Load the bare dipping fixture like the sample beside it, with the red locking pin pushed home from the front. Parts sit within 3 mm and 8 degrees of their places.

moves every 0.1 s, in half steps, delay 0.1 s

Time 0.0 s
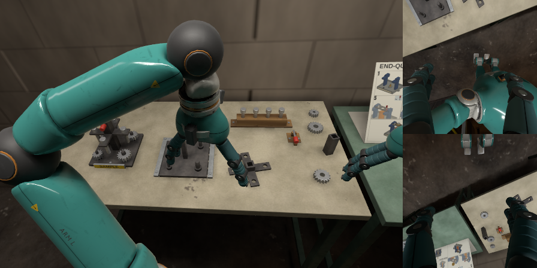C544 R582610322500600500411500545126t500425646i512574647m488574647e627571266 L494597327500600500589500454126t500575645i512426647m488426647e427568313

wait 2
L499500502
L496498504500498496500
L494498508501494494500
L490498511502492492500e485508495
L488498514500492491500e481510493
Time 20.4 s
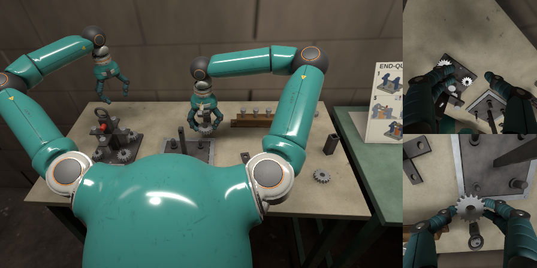C544 R488656421499600500400499510048t500468645i512533647m488532646e563588401 L404641454500600500586500551053t500536646i512466647m488466647e359589394

R395480486499496502500
R400492486502496501500
R408516488502496501500
R430532492
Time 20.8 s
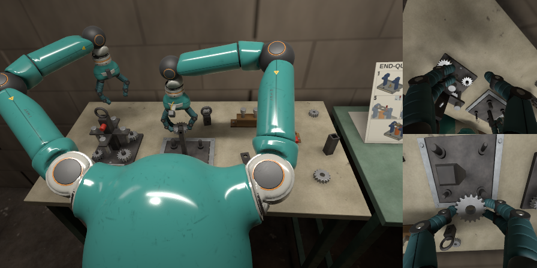C544 R466654418499600500400499507048t500468645i512533647m488532646e542585407 L404641454500600500586500551053t500536646i512466647m488466647e359590394

R464540496e466514510
R489532499
hold
hold
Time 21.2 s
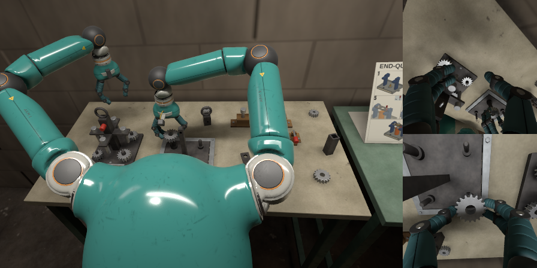C544 R459661417499600500400499507048t500468645i512533647m488532646e533588410 L404641454500600500586500551053t500536646i512466647m488466647e359590394

hold
hold
R504506497499498502500
R505512498
R505516498
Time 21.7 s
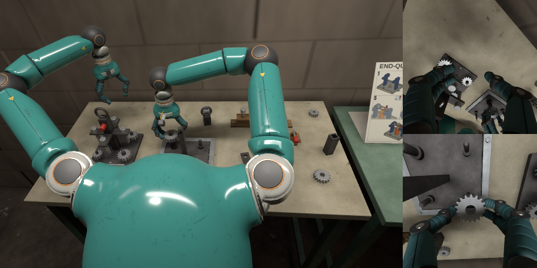C544 R459662417498600500400498506048t500468645i512533647m488532646e533589410 L404641454500600500586500551053t500536646i512466647m488466647e359590394

R501516498
R500518500
R500520500
R500522500
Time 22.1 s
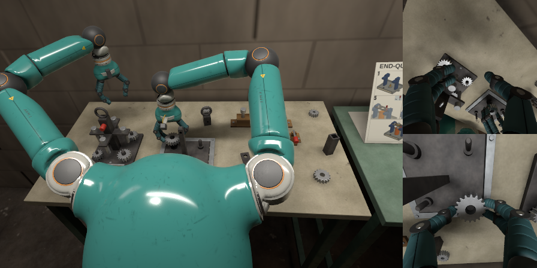C544 R459665417498600499400498506048t500468645i512533647m488532646e534591411 L404641454500600500586500551053t500536646i512466647m488466647e359590394

R500522500
R500520500
R500516500
R500508500
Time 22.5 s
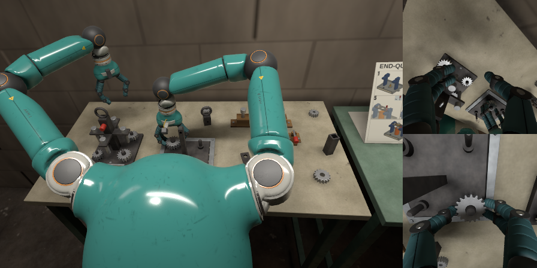C544 R460670417498600499400498506048t500468645i512533647m488532646e533594412 L404641454500600500586500551053t500536646i512466647m488466647e359590394

R500502500
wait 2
Rt500512497i500489498m500490498
Rt500499500i500499500m500499500
Rt500499500i500501500m500501500
Rt500498500i500503500m500503500 L504500502
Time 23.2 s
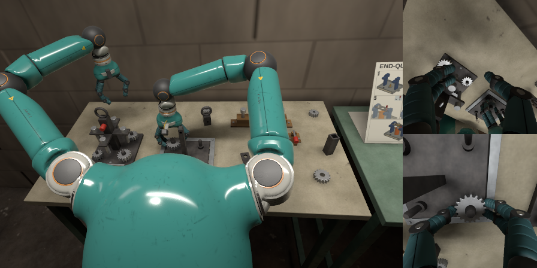C544 R459671417498600499400498506050t500466645i512534647m488533646e533594412 L404641454500600500586500551053t500536646i512466647m488466647e359590394

R500500500t500497500i500504500m500504500 L520504505
R500496500t500495500i500505500m500505500 L540508509
R500478500i500503500e501484494 L563514513
R506458501m500502500e510474489 L582518518
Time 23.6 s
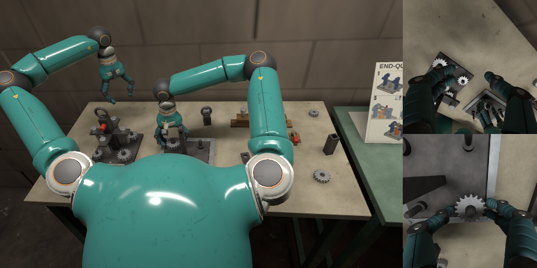C544 R459671417498600499400498506058t500462645i512538647m488537646e533594412 L410642455500600500586500551053t500536646i512466647m488466647e361589397

R533450505500504500500e534472486 L593520519
R564452510500508500500e568474480 L597520521
R588462512500514500500e586480476 L598520522
R601474512500516500500e595490471 L597522521501500503500
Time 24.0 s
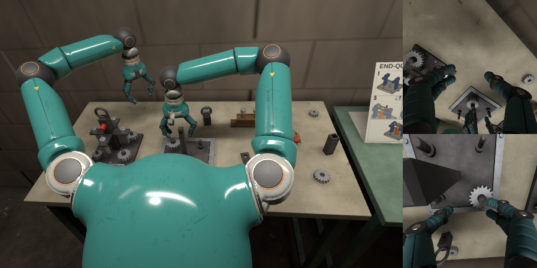C544 R469660419498600500401498510061t500461645i512538647m488538646e541589409 L430647459500600500586500551053t500536646i512466647m488466647e374589407

R605482514498518499500e596494465 L594520522
R606488515498520499500e594498459 L594522522
R605488514500520500500e589502455 L595522520
R606488515500520500500e584508452 L597522521
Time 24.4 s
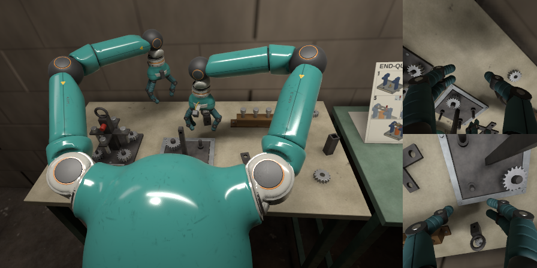C544 R491657422497600500403498524061t500460645i512538647m488538646e561587401 L451652464499600500586501551053t500536646i512466647m488466647e392591415

R606492517499522497500e576508451 L597522521500500500500
R605490518499522497500e568508449 L596522523
R604488520501522498500e564512447 L594524522
R605490523500522500500e558512446 L595524520
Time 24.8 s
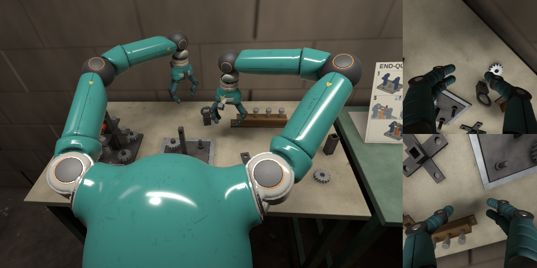C544 R514654425498600500408498539061t500460645i512538647m488538646e579589390 L472657469499600499586501551053t500536646i512466647m488466647e413595420

R604490525500524500500e548508448 L590524520
R603490526501524498500 L578526519
R601490530501524498500 L547530512
R602490533501524498500 L521530506
